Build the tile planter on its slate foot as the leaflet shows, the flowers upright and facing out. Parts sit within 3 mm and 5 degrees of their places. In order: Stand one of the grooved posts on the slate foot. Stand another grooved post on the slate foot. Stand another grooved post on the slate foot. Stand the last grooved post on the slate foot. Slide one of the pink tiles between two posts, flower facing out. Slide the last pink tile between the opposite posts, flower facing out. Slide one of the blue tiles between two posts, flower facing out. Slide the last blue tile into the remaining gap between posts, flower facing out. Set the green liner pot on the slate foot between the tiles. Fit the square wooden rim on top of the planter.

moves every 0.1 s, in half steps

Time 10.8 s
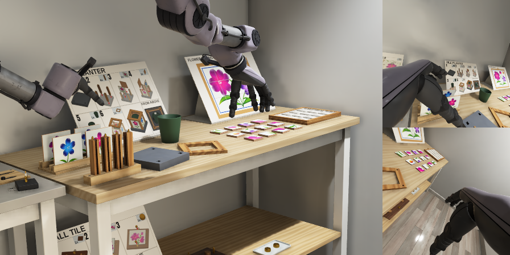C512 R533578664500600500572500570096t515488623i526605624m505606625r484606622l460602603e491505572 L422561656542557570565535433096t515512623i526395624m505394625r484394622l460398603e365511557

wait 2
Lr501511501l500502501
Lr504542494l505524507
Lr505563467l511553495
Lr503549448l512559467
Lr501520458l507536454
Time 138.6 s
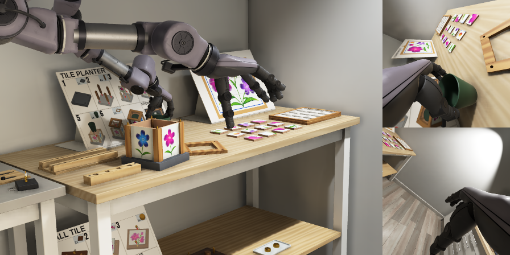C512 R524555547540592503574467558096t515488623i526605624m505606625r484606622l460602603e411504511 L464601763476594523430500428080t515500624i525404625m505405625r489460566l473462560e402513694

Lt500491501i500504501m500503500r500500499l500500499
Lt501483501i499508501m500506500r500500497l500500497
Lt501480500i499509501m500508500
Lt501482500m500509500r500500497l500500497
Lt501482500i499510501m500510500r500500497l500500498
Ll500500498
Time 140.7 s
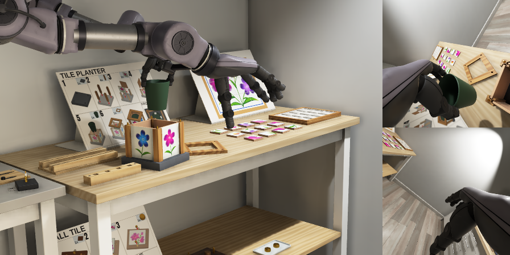C512 R524555547540592503574467558096t515488623i526605624m505606625r484606622l460602603e411504510 L466564728485594529411500454076t515497625i525406626m505405625r488458556l472461551e375492700

L497472378500534500500
L494480381498534500500
L493490395498530500500
L494502416500524500500
L496514441500518500500
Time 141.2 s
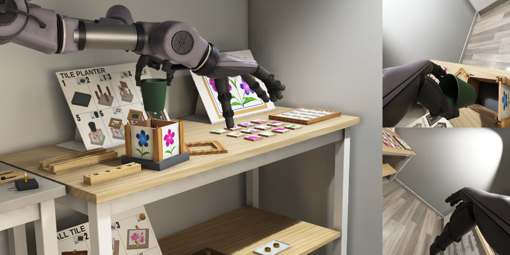C512 R524555547540592502574467558096t515488623i526605624m505606625r484606622l460602603e411504511 L465561701493594533403500478077t515497625i525406626m505405625r488458556l472461551e368500665

L498522468498510500500
L499522489
L501518496
L500512498
L500508500
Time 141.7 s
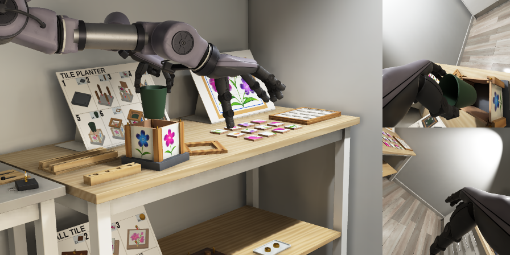C512 R524555547540592503574467558096t515488623i526605624m505606625r484606622l460602603e411504511 L465565698494595532402500481077t515497625i525406626m505405625r488458556l472461551e369502657

L500506500
hold
hold
hold
L500514500
L498528500
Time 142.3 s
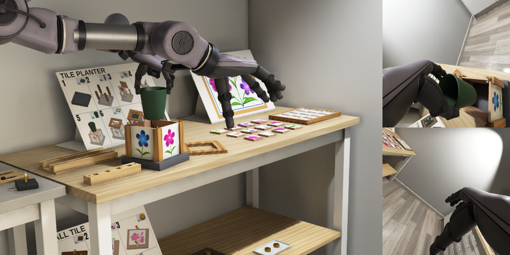C512 R524555547540592503574467558096t515488623i526605624m505606625r484606622l460602603e411504511 L465567698494595532402500480077t515497625i525406626m505405625r488458556l472461551e369502656

L499536498
L498538500
L500548500
L500554500
L500554498
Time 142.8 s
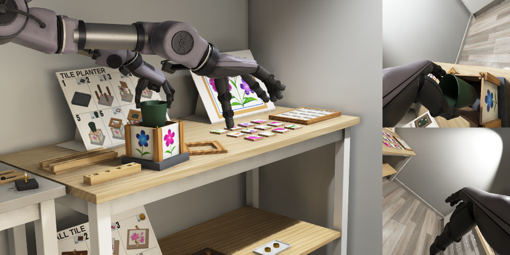C512 R524555547540592503574467558096t515488623i526605624m505606625r484606622l460602603e411504511 L465579698494595532402500480077t515497625i525406626m505405625r488458556l472461551e372506654

L498554500
L500552500
L500548500
L500540500
L500530500
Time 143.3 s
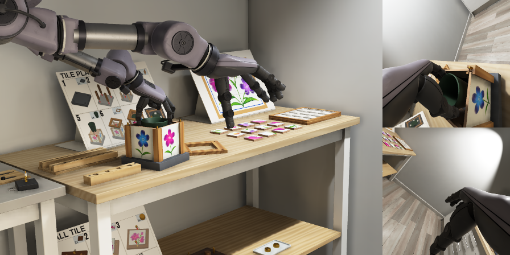C512 R524555547540592503574467558096t515488623i526605624m505606625r484606622l460602603e411504511 L464592698494595532402500480077t515497625i525406626m505405625r488458556l472461551e377509653

L500522500
L500518500
hold
L500502500
hold
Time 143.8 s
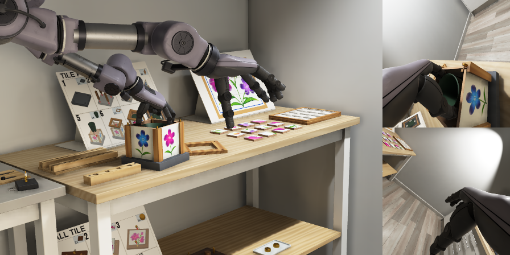C512 R524555547540592503574467558096t515488623i526605624m505606625r484606622l460602603e411504511 L464595698494595532402500480077t515498624i525406626m505405625r488458556l472461551e378510653

hold
Lt500491500i500504500m500505500
Lt500499500i500501500m500501500
Lt500501500i500499500m500499500
hold
Lt500500501i500499500m500499500
Lt500501500i500499500m500499500
Li500498500m500498500
Li500499500
Li500501500m500500501
Li500502500m500501500
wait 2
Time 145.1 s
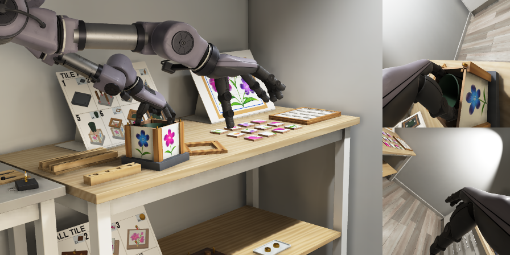C512 R524555547540592503574467558096t515488623i526605624m505606625r484606622l460602603e411504511 L464595698494595532402500480082t514501624i525405626m505403625r488458556l472461551e378510653

hold
L500488500
L500472500
L500452500
L500444500
